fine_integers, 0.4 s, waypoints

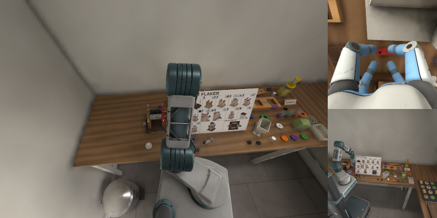R 483 151 54, 4 -12 -99, -88 47 -9, 44, tips 0 -31 157, 32 0 157, 0 31 157, -31 0 157. Base. Head 10 55. Camera 11 176 767, 56 10 -82, 17 -98 0
48327,15077,5440,15953,-26701,1876,4384,0,-3136,15728,3178,0,15734,0,3148,15719,-3088,0,15716,0,0,0,1752,9608

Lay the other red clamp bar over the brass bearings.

48344,15108,1919,15938,-26710,1877,4363,0,-3156,15735,3184,0,15707,0,3111,15698,-3123,0,15727,1,1,0,1756,9608
